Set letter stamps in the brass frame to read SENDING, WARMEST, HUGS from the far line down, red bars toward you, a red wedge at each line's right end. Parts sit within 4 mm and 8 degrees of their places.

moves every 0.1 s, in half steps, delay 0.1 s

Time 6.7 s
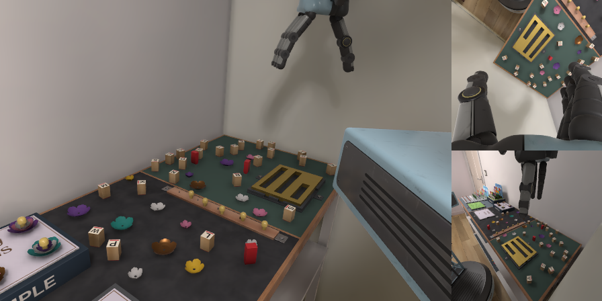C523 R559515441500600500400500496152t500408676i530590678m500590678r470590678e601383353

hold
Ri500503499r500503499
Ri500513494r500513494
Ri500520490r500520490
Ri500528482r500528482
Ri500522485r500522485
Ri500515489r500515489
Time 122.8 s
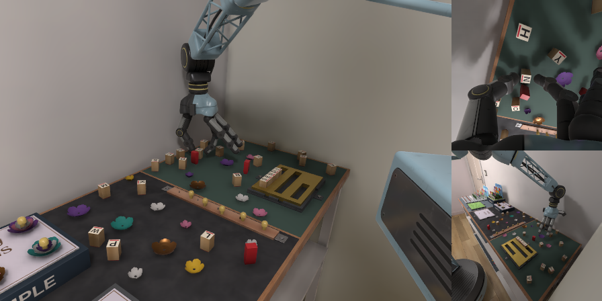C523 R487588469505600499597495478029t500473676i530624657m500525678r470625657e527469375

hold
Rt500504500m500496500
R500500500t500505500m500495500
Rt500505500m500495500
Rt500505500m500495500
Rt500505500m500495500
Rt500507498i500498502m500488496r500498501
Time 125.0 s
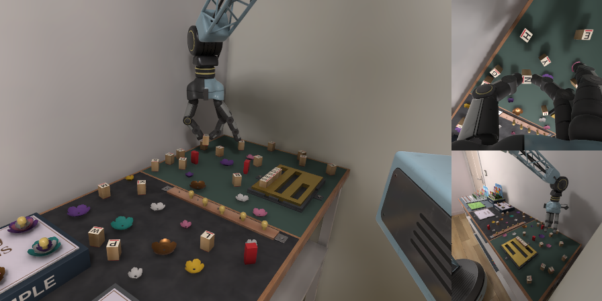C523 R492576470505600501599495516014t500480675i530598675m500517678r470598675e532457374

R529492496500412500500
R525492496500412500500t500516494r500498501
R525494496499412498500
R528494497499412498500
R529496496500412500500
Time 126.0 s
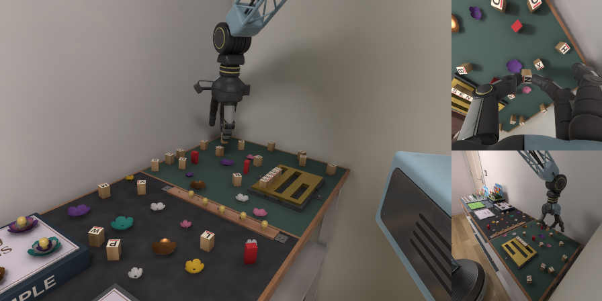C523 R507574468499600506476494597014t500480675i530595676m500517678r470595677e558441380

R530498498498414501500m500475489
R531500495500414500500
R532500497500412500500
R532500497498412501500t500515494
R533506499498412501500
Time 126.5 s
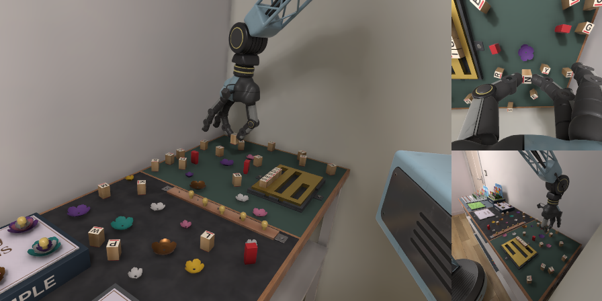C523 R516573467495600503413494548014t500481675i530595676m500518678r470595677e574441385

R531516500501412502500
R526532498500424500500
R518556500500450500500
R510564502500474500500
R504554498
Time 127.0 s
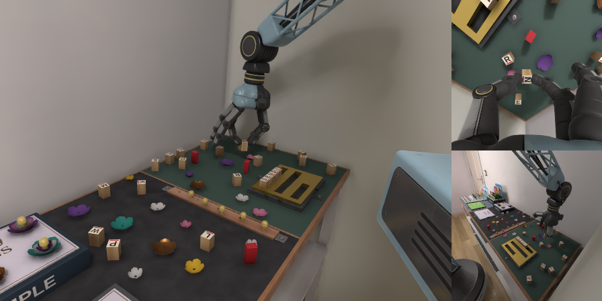C523 R523580467494600499402494480014t500481675i530595676m500518678r470595677e586448391

R499532498
R499514498
R500504500500500500500
hold
hold
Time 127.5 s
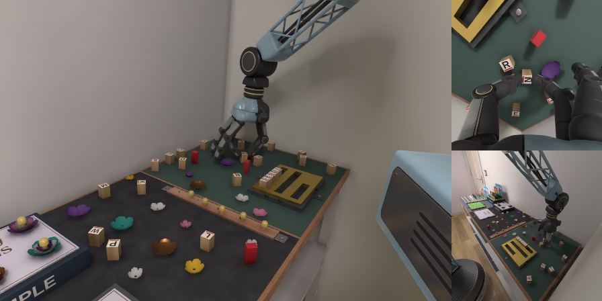C523 R523589466494600498403494476014t500481675i530595676m500518678r470595677e586453393

Rt500508497m500486494
Rt500501500m500499500
Rt500499500m500501500
hold
Rt500499500
Rt500499500m500500499
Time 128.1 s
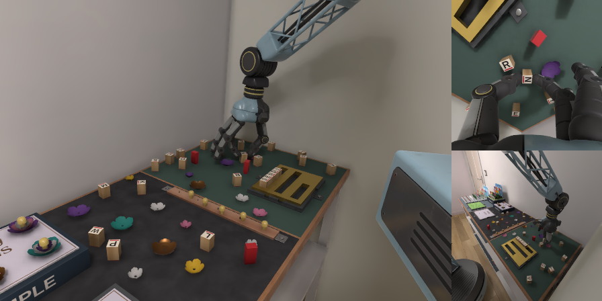C523 R523589466494600498403494476018t500479676i530595676m500520678r470595677e586453393

Rt500495499m500504499
Rt500493500i500514492m500506500r500515492
Ri500517491r500517491
Rt500497500i500517490m500503500r500517490
R500494500t500499500i500515490r500514490
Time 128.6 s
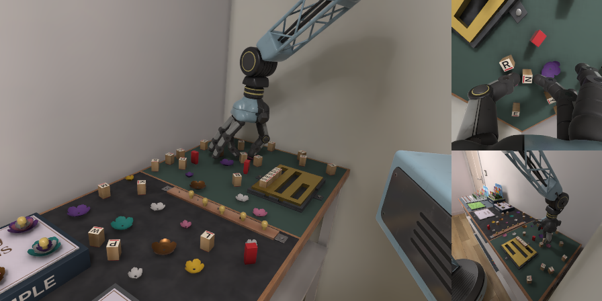C523 R523589466494600498403494476028t500473675i530605671m500525678r470606671e586453393

R500486500i500513490r500510492
R500474500i500511492r500511491
R500462500m500499500
R502462499500516500500i500503497
R502480499500550500500r500502498
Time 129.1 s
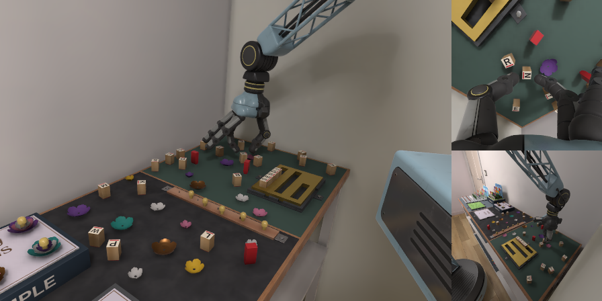C523 R523584467494600499403494476030t500472675i530624658m500526678r470623659e586450392

R500496500500576500500e477478487
R500500500500584500500
R502498499500584500500
R499498498500584500500
R499500498500584500500
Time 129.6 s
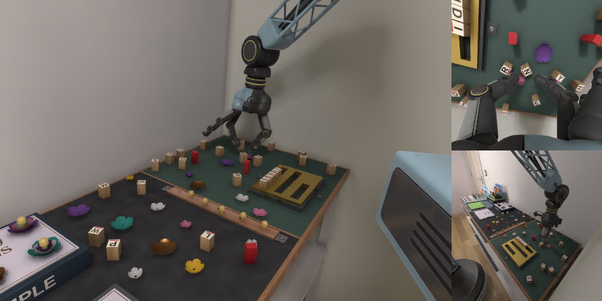C523 R524581467494600503408494539029t500472675i530624657m500525678r470624657e580443388

R500500500500584500500
R500498500500584500500
R499500498499584498500
R499500498499584498500
R500498500500584500500
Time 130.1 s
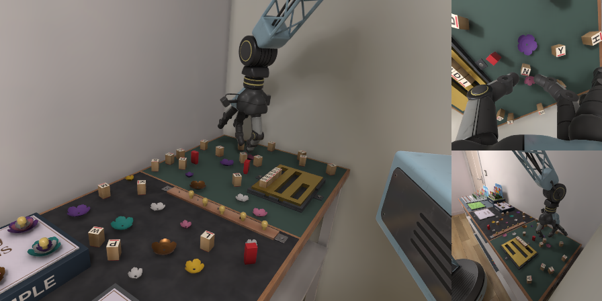C523 R523581466498600506464494593029t500472675i530624657m500525678r470625657e567440383

R500498500500584500500
R500498500500584500500
R500500500499584498500
R500498500499584498500
R500500500500584500500
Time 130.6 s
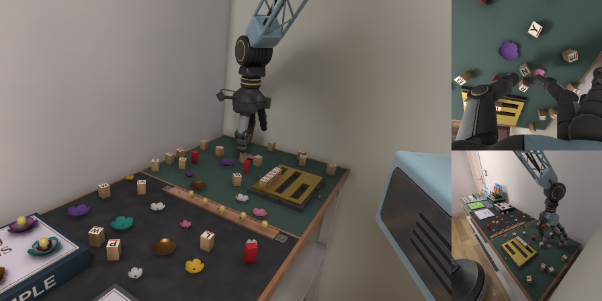C523 R523581466502600505541495591029t500472675i530624657m500525678r470625657e555440379

R500500500500584500500
R500500500500584500500
R498500501500584500500
R500500500499568498500
R500498500499534498500
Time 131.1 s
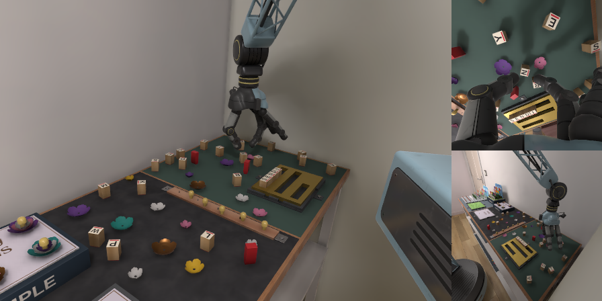C523 R523581466504600502594495534029t500472675i530624657m500525678r470625657e544443375

R500500500500508500500
R503500501
hold
hold
R499518498
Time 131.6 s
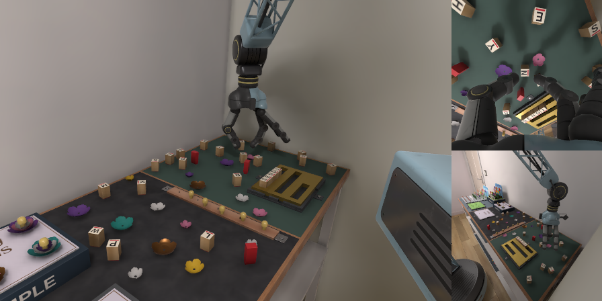C523 R523581467505600501598495520029t500472675i530624657m500525678r470625657e542444375

R499536498
R499540498
R499528498
R501514497
hold
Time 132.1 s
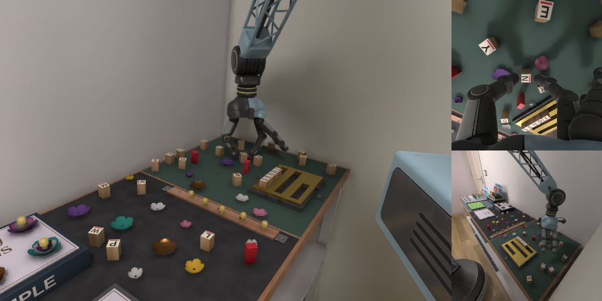C523 R523588466505600501598495520029t500472675i530624657m500525678r470625657e542448376

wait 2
Rt500501500
Rt500504500m500496500
Rt500508500
Rt500504500
Rt500504500m500496500
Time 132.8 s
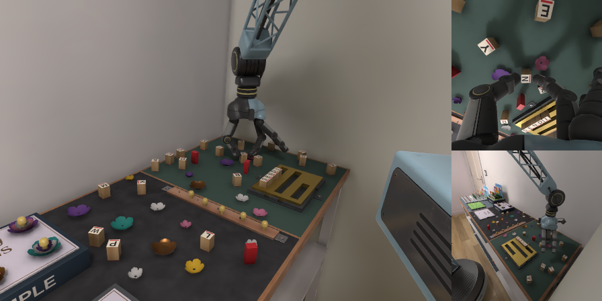C523 R523588466505600501598495520022t500477675i530624657m500522678r470625657e542448377

Rt500504500m500496500
hold
Rt500503499i500500501m500494498r500499501
Rt500513494i500496503m500478490r500494505
Rt500522489i500493506m500464481r500493506
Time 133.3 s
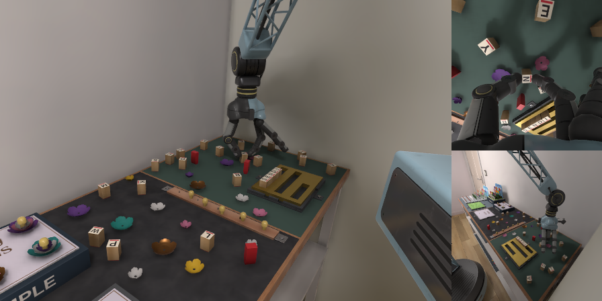C523 R523588466505600501598495520017t500479676i530625657m500519678r470624657e542448377

Rt500522489i500493506r500492506
Rt500522490i500492506m500465482r500492506
Rt500523490i500492506r500492506
Ri500492506m500464481r500492505
Ri500492505r500492505
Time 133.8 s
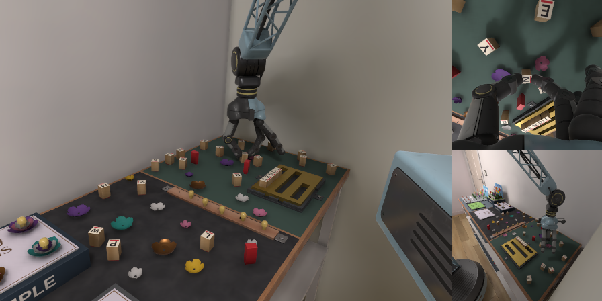C523 R523588466505600501598495520013t500481675i530613666m500518677r470613666e542448377

R500498500i500492505r500492505
R500484500i500492505r500492505
R502466499502502499500t500522490i500492505m500465482r500492505
R510446488501512497500i500492504r500492504
R523438475500524496500
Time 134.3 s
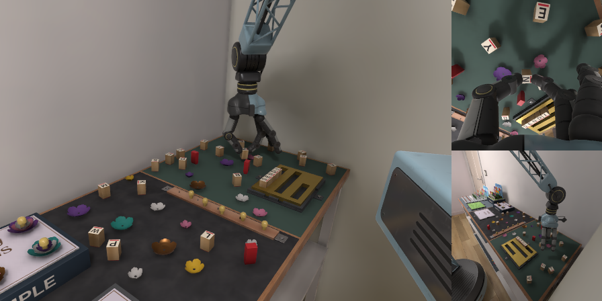C523 R523584466505600501598494518013t500481675i530602673m500518677r470601674e542446375

R546446454500546491500
R567462434500564487500i500496501r500497501e480448452
R577478426498572483500e478460457
R576490429495572482500
R566504441493562486500
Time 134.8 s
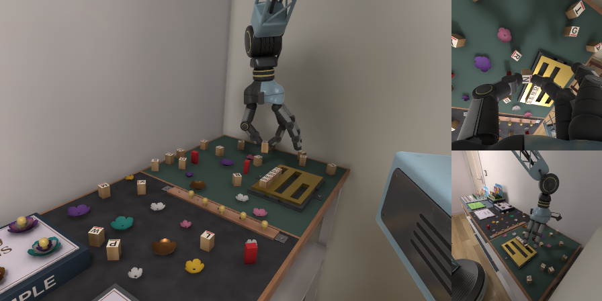C523 R539573451515599496594485468013t500481675i530594676m500518677r470595676e538432365

R550516454494548489500
R532524475496528493500
R512528489
R502520499
hold
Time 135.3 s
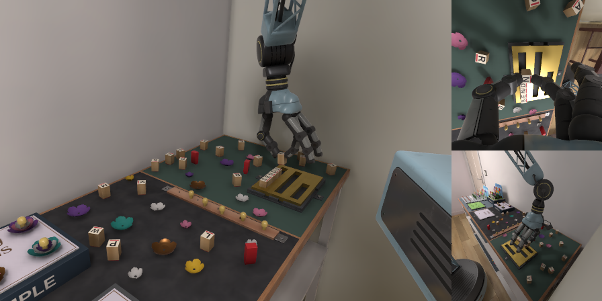C523 R548578442519598488579478443013t500481675i530594676m500518677r470595676e535433363

hold
hold
R499518498
R496534497
R497534499
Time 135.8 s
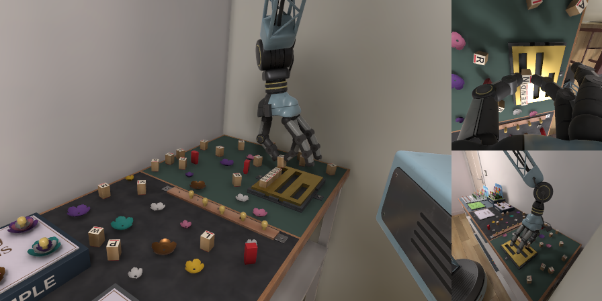C523 R548581442519597488579478443013t500481675i530594676m500518677r470595676e534435364

R500520500
R500510500
R498506501501502502500
R502506499506502512500
R509506495513500520500
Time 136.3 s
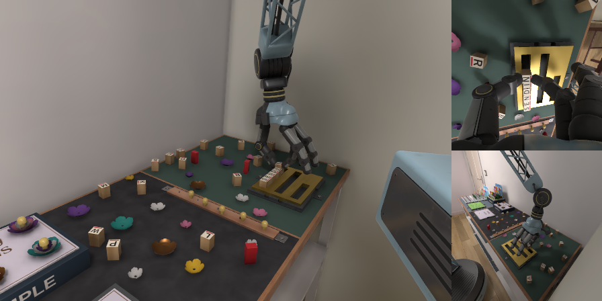C523 R547585442517598488579479442013t500481675i530594676m500518677r470595676e534438366

R508506494512500519500
R503508492508500512500
R499510494
R500504496
R501502497
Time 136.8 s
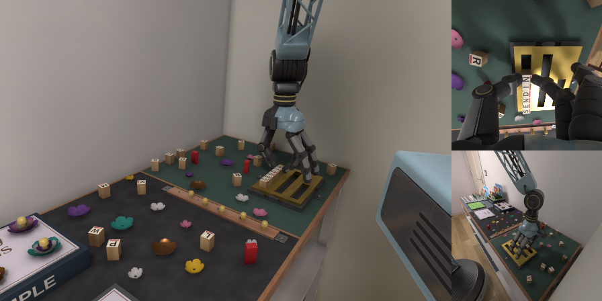C523 R548588441506600496581493441013t500481675i530594676m500518677r470595676e541432367

R499502498
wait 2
Rt500511496m500482493
Rt500501500m500499500
Rt500499500m500501500
hold
Rt500499500
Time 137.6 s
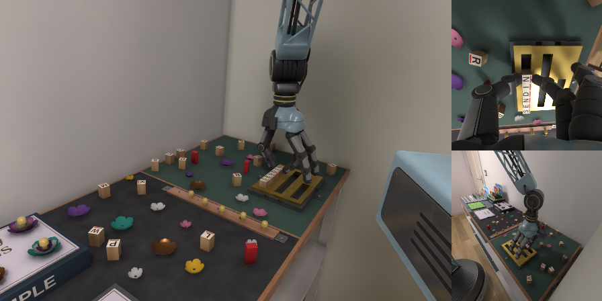C523 R547588441506600496581492441017t500479675i530594676m500520677r470595676e541432367

Rt500499500i500502499m500501500r500502499
Rt500497500i500504498m500502500r500504498
Rm500503500
Rm500501500
Rt500498500
R500490500i500507497r500507497
R500474500i500516491m500501500r500514492
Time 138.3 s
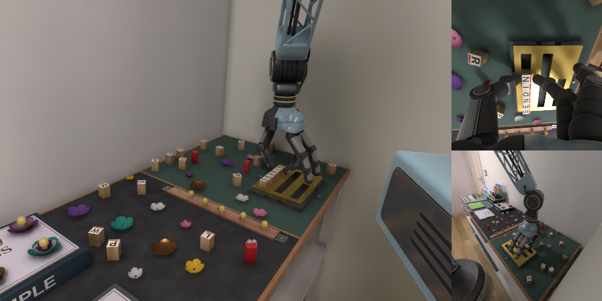C523 R547588441506600496581492441023t500476675i530597674m500522677r470598674e541432367

R490458503503496501500t500499501i500516491m500502501r500516490
R471448508504490498500t500499501i500517488r500516489
R443448516507480496500i500513491r500512491
R414456524511470494500t500499500r500509494
R397464531512464494500i500506496r500506495
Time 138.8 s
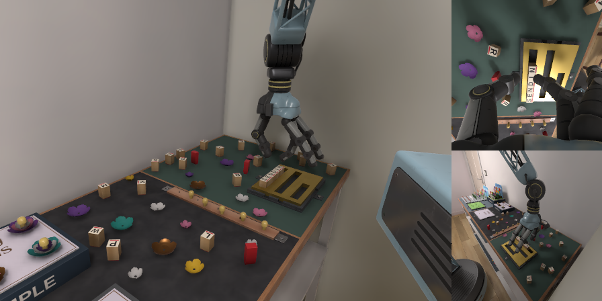C523 R541577443507600500585494448026t500475676i530619662m500523678r470618662e539426361

R389468533515462494500r500504497
R387472534518462495500i500501499
R388472531519462497500
R387474534518460500500i500502498
R387476534516460501500
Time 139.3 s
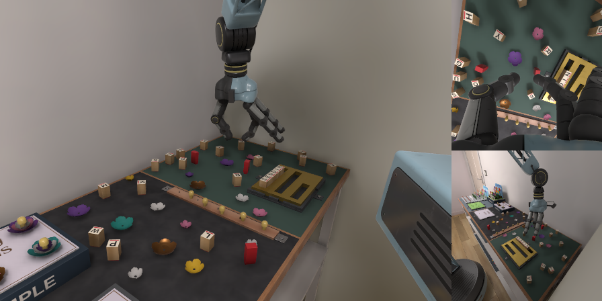C523 R512569452510598516598494479026t500474676i530623659m500524678r470625657e527429353

R387480534517462502500
R387486534519462502500i500503497
R393504533517464502500
R407528530513468504500
R438550523509478504500
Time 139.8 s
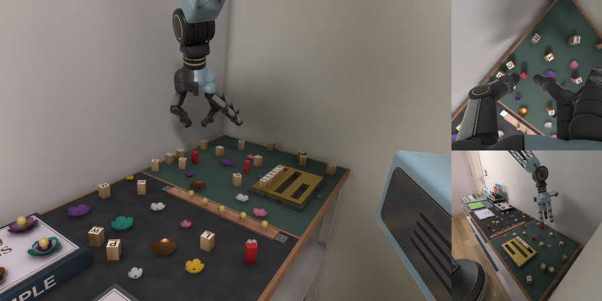C523 R481564462501595532599494514026t500474676i530623659m500524678r470625657e519435351

R471562513505490502500
R493560504
R500548500501500502500
R504530500
R504512500
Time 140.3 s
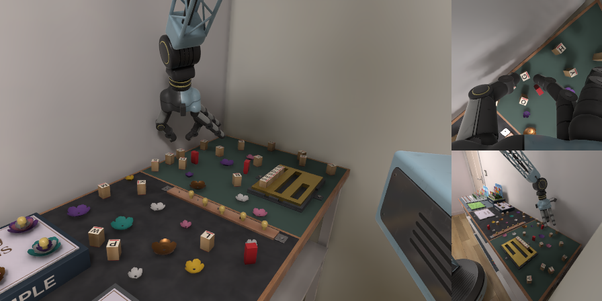C523 R472579465497593536597494524026t500474676i530622659m500524678r470625657e515447355

hold
hold
R499520498t500498500m500502500
R497540499t500496500m500504500
R497544499
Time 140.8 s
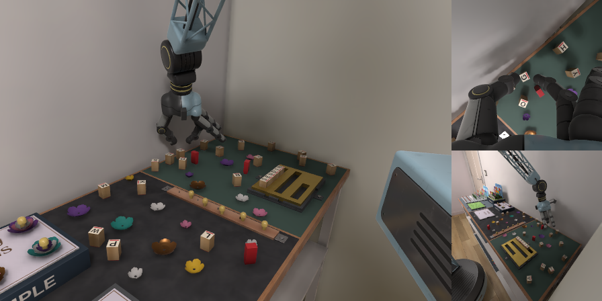C523 R473581465496593536597495524027t500474676i530622659m500524678r470625657e515448356

R500530500
R502516499t500499500
hold
hold
hold
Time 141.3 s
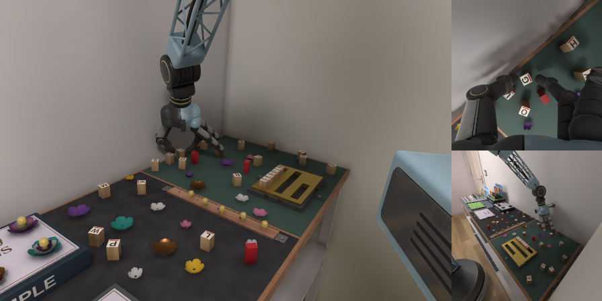C523 R472589465496593536597494524034t500470676i530622659m500527678r470625657e514453357

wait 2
Rt500504500i500502498m500496500
Rt500507500m500493500
Rt500510500m500490500
Rt500504499m500494498
Rt500513495i500500499m500480492r500497503
Rt500503499i500503497m500495498r500499500
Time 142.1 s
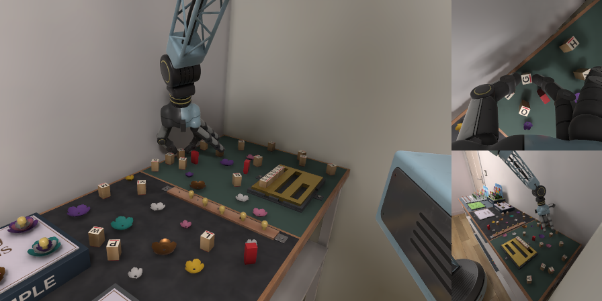C523 R472589465496593536597495524019t500477676i530621660m500520678r470625657e514453357

Rt500514495i500501499m500481493r500498502
Rt500523490i500499501m500467484r500494505
Rt500528487i500495504m500460478r500492506
Ri500493505
Rt500526488i500493505m500463480r500492506
